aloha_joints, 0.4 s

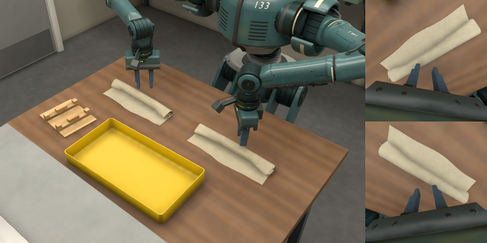R joints 92 56 -95 123 -91 86 25, 374 -205 904, 0 0 -100, 67 -74 0, 32. L joints 113 48 -120 120 -83 72 20, 386 193 903, 0 0 -100, -73 -68 0, 31. Torso joints 352. Base. Camera 1154 595 1697, -59 -48 -65, -63 77 0
[1.968, 0.840, -2.097, 2.100, -1.447, 1.250, 0.345, 0.28, 1.600, 0.972, -1.660, 2.150, -1.592, 1.506, 0.441, 0.29, 0.352, 0.000, 0.000, 0.000]

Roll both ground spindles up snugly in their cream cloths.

[1.950, 0.836, -2.106, 2.093, -1.464, 1.236, 0.344, 0.28, 1.609, 0.961, -1.703, 2.134, -1.603, 1.474, 0.435, 0.29, 0.351, 0.000, 0.000, 0.000]
